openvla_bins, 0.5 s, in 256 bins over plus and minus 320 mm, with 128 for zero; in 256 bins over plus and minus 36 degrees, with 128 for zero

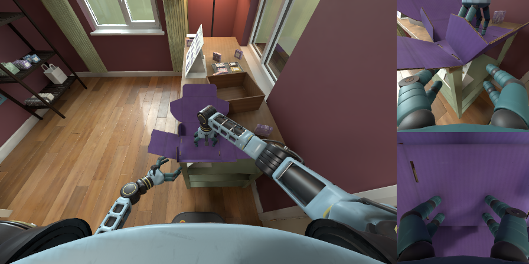R 38 57 747, 0 58 81, -100 0 0, 76, tips 19 -46 131, 19 46 131, -19 46 131, -19 -44 131. L -131 168 681, 64 -37 68, 74 55 -39, 81, tips 18 49 131, 19 -48 131, -19 -48 131, -19 49 131. Base. Head 0 54. Camera 1477, 0 -58 -81

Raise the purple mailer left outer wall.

128 128 128 128 128 128 174 128 128 128 128 128 128 128 128 128 128 128 128 147 119 120 103 111 149 187 128 128 128 128 128 128 128 128 128 128 128 128 128 128 128 128 128
